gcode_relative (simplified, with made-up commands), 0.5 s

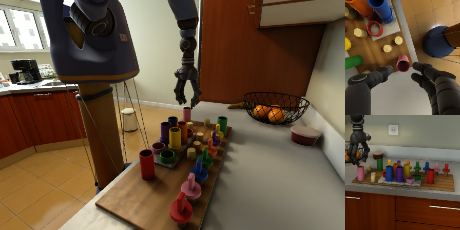R 570 -297 132, 1 -1 -100, -77 64 -1, 47, tips 0 -35 177, 15 34 178, -15 34 178. Base. Camera 617 -1074 365, -15 92 -37, 99 15 -2

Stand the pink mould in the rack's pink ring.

G91 G1 X-0.2 Y0.5 Z-2.1 A0.0 B0.0 C0.0 S47.0
